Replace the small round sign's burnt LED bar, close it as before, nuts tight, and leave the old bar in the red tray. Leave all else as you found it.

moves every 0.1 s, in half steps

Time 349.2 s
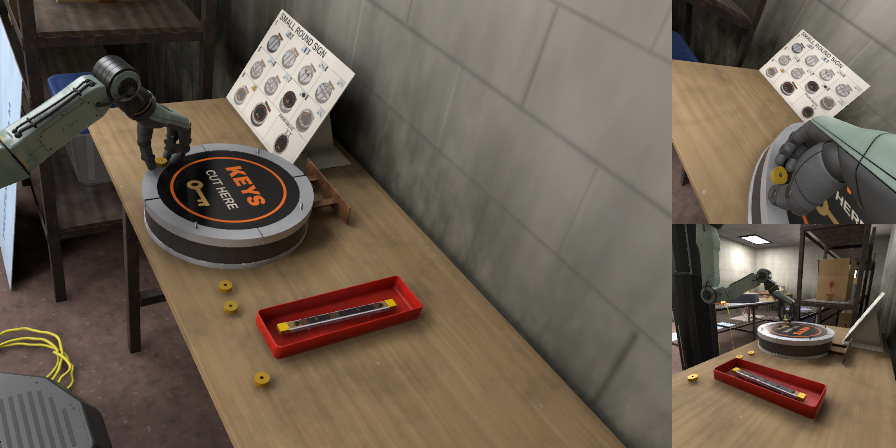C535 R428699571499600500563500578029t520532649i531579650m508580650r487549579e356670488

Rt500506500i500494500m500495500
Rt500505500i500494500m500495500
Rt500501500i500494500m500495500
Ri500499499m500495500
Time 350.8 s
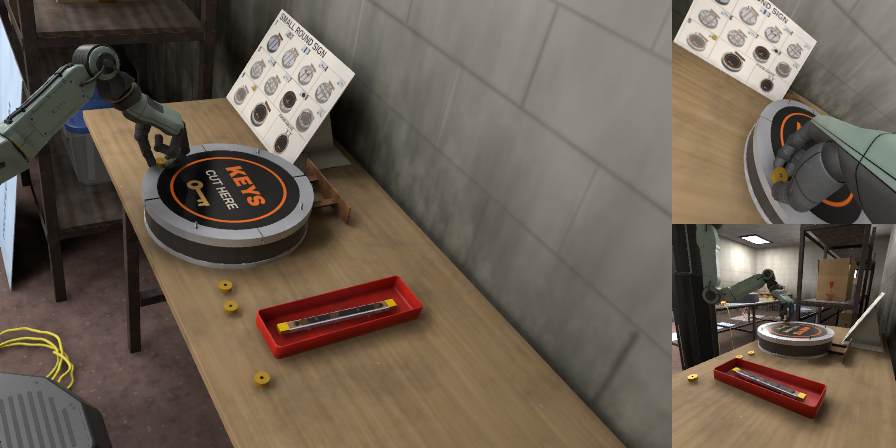C535 R428699572500600501598500520016t516537649i531572650m508572650r486550570e358671489

R499500502500570500500t507522493
R501500503499572502500m500491496r500501498
R501500503497572501500
R501500503497548501500
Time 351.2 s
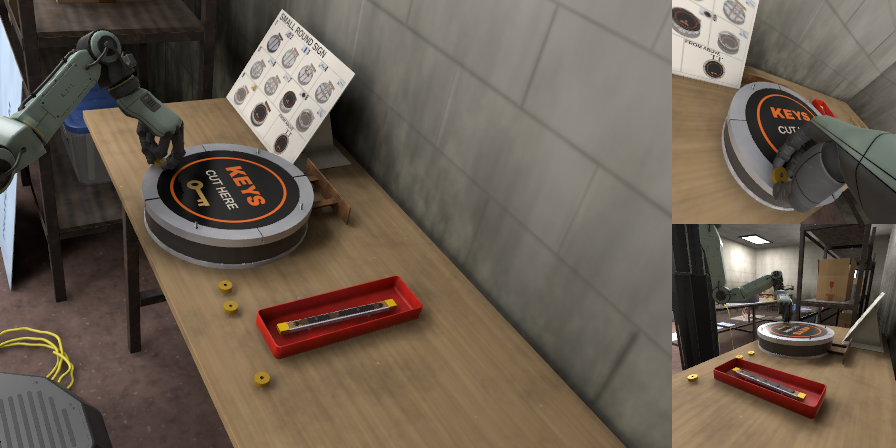C535 R428700572501600501595500469015t517538648i532571650m508573649r486551567e364670501

R501500503499520502500t510522493
hold
hold
Rt505513497i498494498m500493497
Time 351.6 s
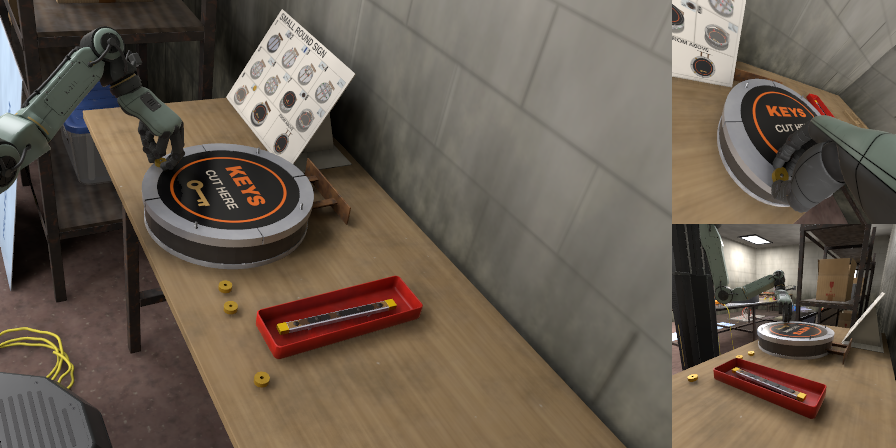C535 R428700572500600501594500466015t518538648i532571650m508573649r486551567e365670504

Rt500502500i500499500m500499500
Rt499500500i500501500m500501500
Rt500500499
R500500500t500500499i500501500m500501500
Rt500499500i500501500m500501500
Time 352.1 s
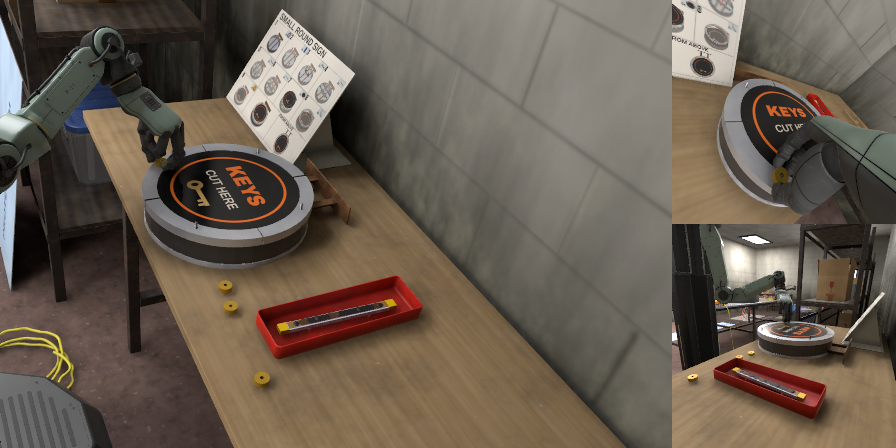C535 R428699572500600501594501465019t517535648i532573650m508575650r486551567e365670504

Rt500496500i500504500m500504500
Rt502492500i500511499m500508499r500498505
Rt502491500i499513500m500511500r500499506
Rt502495500i499508500m500507500r500499506
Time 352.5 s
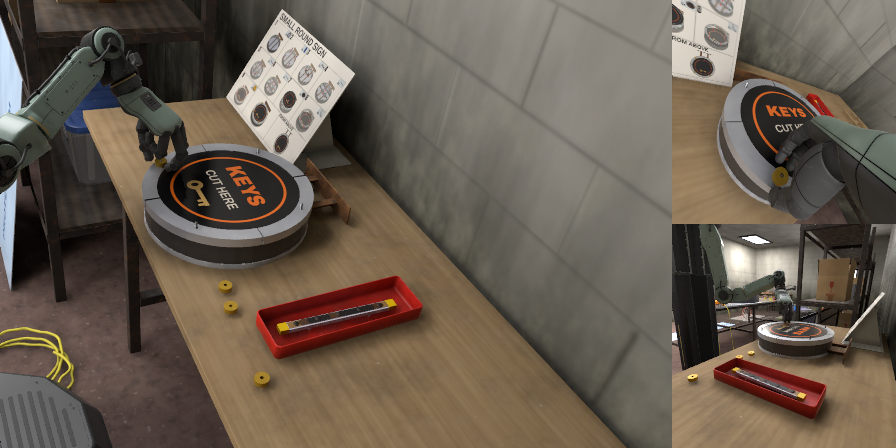C535 R428699572500600501594501465039t518527648i532585650m508585649r487550572e365670504

Rr500499507
Rr500499506
R501500498500494500500r500499504
R501500498500478500500
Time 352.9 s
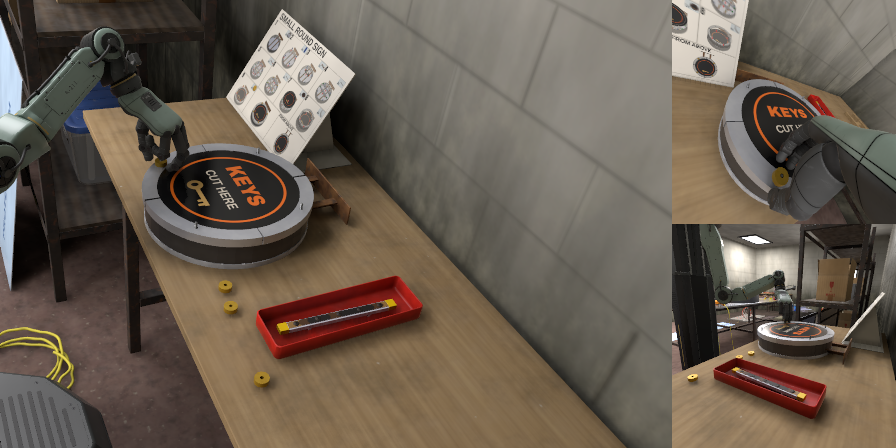C535 R428699572500600501594501467040t519526648i531586650m508586649r487549579e365670503

R498500499500460500500r500500501
R498500499500440500500
R499500497500428500500
R501500498501428498500
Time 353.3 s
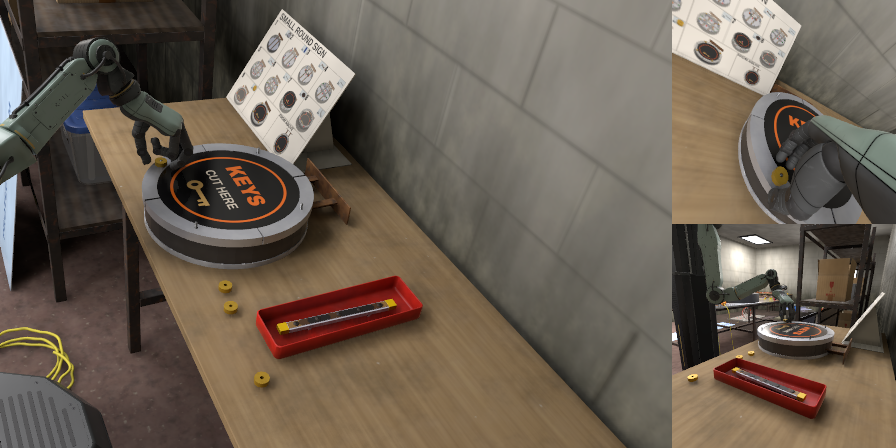C535 R428700572499600499599501515040t519526648i531586650m508586649r487549580e361671493

R500500500503430499500
R500500500502434501500
R501498498502438501500
R501498498503452499500
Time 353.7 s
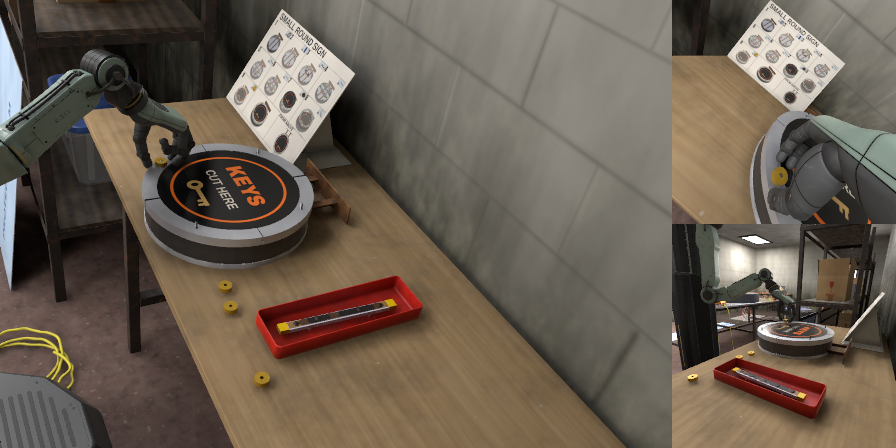C535 R428699572499600499583501556040t519526648i531586650m508586649r487549580e356670488

R500500500501476498500
hold
hold
R500500500
Rt500502500i500497500m500498500
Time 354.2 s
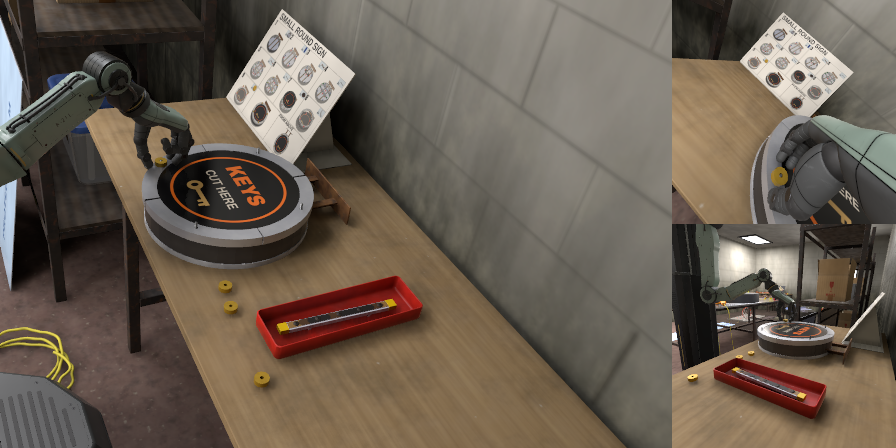C535 R428699572500600500577500564040t519526648i531586650m508586649r487549580e356670487

Rt500504500i500495500m500496500
Ri500495500m500496500
Rt500503500i500495500m500496500
Rt500503500i500495500m500496500
